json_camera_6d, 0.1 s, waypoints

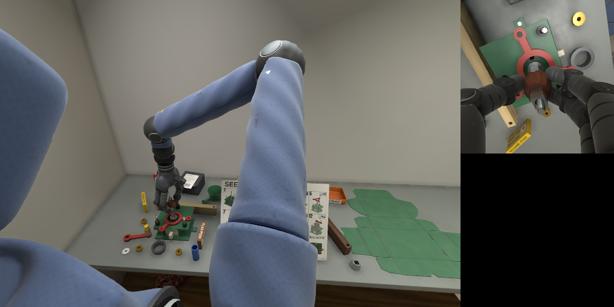R -248 215 908, -2 88 47, -49 40 -78, 24, tips 0 -26 175, 15 20 177, -15 21 177. Base. Camera 798, -1 -86 -51
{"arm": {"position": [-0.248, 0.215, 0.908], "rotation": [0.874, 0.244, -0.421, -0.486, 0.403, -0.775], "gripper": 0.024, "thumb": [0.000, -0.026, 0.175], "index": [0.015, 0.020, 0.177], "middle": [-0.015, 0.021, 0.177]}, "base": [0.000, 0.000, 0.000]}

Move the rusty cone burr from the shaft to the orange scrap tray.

{"arm": {"position": [-0.249, 0.214, 0.906], "rotation": [0.876, 0.240, -0.419, -0.482, 0.483, -0.731], "gripper": 0.010, "thumb": [0.000, 0.010, 0.158], "index": [0.015, -0.008, 0.164], "middle": [-0.015, -0.010, 0.164]}, "base": [0.000, 0.000, 0.001]}
